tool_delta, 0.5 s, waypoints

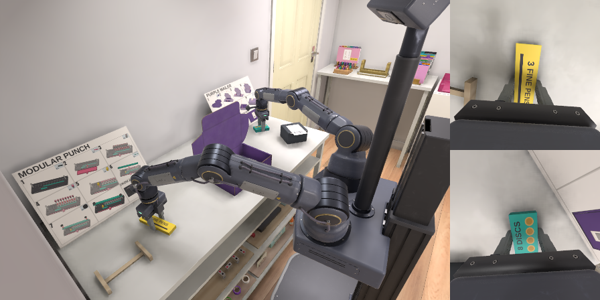R 189 758 1438, 0 100 -1, -25 1 97, 51. L -311 758 688, 0 100 1, 49 -1 87, 42. Base. Camera 1594, -3 54 84, 100 6 0

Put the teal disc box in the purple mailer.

R500500465500500500499 L500500475500500499499 B500500500
